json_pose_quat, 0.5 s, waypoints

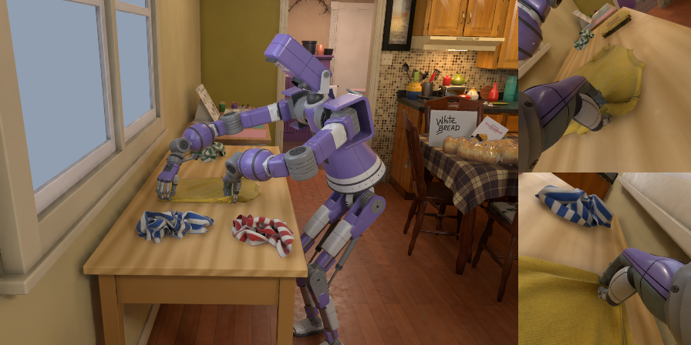R 678 -122 814, 3 4 -100, 68 73 5, 9, tips 17 39 120, 20 59 123, 4 65 124, -12 63 122. L 438 -14 815, 0 -6 -100, 11 99 -6, 3, tips 16 -40 122, 21 -58 125, 4 -57 124, -13 -55 122. Base. Camera 959 1540 1450, -36 -88 -30, -93 37 2
{"right": {"position": [0.678, -0.122, 0.814], "rotation": [0.007, 0.364, 0.931, 0.024], "gripper": 0.009, "thumb": [0.017, 0.039, 0.120], "index": [0.020, 0.059, 0.123], "middle": [0.004, 0.065, 0.124], "ring": [-0.012, 0.063, 0.122]}, "left": {"position": [0.438, -0.014, 0.815], "rotation": [0.002, 0.057, 0.998, -0.029], "gripper": 0.003, "thumb": [0.016, -0.040, 0.122], "index": [0.021, -0.058, 0.125], "middle": [0.004, -0.057, 0.124], "ring": [-0.013, -0.055, 0.122]}, "base": [0.000, 0.000, 0.000]}

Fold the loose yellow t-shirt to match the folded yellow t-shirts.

{"right": {"position": [0.677, -0.126, 0.810], "rotation": [0.008, 0.364, 0.931, 0.024], "gripper": 0.000, "thumb": [0.017, 0.045, 0.120], "index": [0.020, 0.053, 0.123], "middle": [0.004, 0.061, 0.124], "ring": [-0.012, 0.059, 0.122]}, "left": {"position": [0.438, -0.012, 0.811], "rotation": [-0.001, 0.056, 0.998, -0.026], "gripper": 0.000, "thumb": [0.017, -0.051, 0.118], "index": [0.021, -0.050, 0.122], "middle": [0.004, -0.055, 0.124], "ring": [-0.013, -0.054, 0.122]}}
